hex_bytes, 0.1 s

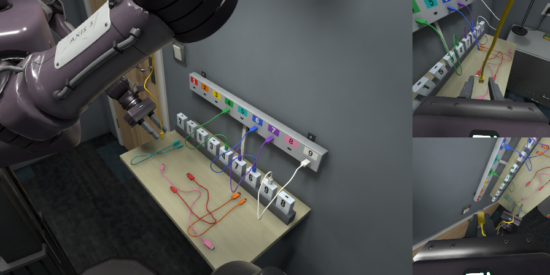R -91 260 763, 18 78 61, -21 63 -75, 15. L -161 624 787, 68 62 -40, -50 -2 -86, 32. Base. Camera 796, 0 63 77, 100 0 0

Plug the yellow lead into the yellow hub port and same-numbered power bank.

7FE8027FD800800800FFB80D80180B7F3800809B4F800800800
